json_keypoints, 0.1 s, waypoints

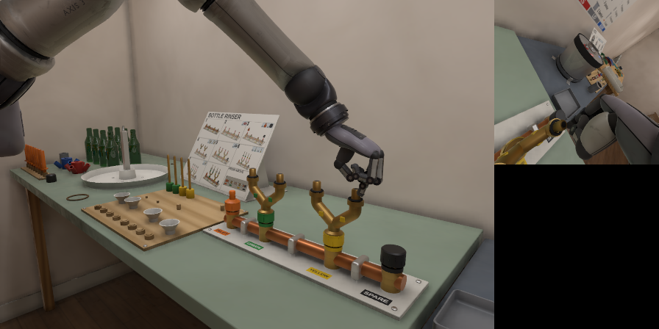R 495 -529 160, 0 0 -100, 26 -97 0, 0, tips 18 37 68, 15 39 104, 5 37 63, -9 34 55. Base. Camera -16 -775 318, 69 70 -20, 71 -71 -1
{"arm": {"points": [494.0, -528.9, 280.4, 492.0, -518.9, 160.4, 497.1, -538.2, 160.3], "thumb": [17.6, 36.9, 67.8], "index": [14.7, 39.5, 104.4], "middle": [5.1, 36.6, 62.8], "ring": [-8.6, 33.7, 55.2]}, "base": [0.0, 0.0, 0.000]}

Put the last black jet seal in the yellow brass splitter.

{"arm": {"points": [493.7, -528.4, 301.7, 491.5, -518.6, 181.7, 496.8, -537.9, 181.7], "thumb": [17.6, 37.1, 67.8], "index": [14.5, 40.2, 105.0], "middle": [5.1, 36.2, 63.0], "ring": [-8.6, 33.7, 55.1]}, "base": [-0.1, 0.8, 0.000]}
